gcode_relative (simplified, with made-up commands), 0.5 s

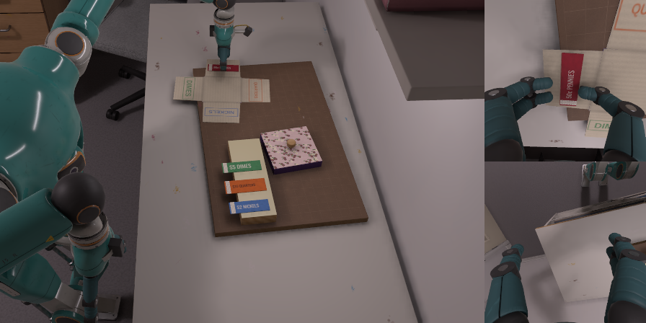R 336 -350 265, 0 0 -100, 0 100 0, 126, tips 0 -75 146, 12 74 147, -12 74 147. L 431 561 37, 0 3 -100, 10 -99 -3, 34, tips 0 27 130, 12 -25 131, -12 -25 130. Base. Camera 584 -793 1106, -4 66 -75, 99 10 4

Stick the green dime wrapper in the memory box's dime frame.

T2 G91 G1 X22.9 Y-101.3 Z52.7 A-0.4 B0.0 C2.1 S35.7
